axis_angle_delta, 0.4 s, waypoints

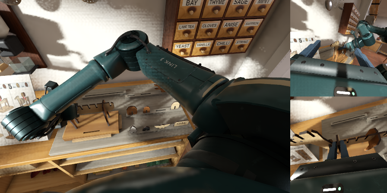R 519 -34 174, 66 -39 -64, -51 -86 1, 12. L 539 213 279, 12 -99 10, -99 -12 1, 110. Base. Head -40 44. Camera 92 -53 540, 56 -46 -69, -64 -77 0

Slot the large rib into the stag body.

right position: -0.1 0.1 0.3; rotation: 0.32 0.31 0.89 0.1; gripper: 2.0
left position: 0.0 0.0 0.0
base: 0.0 0.0 0.0
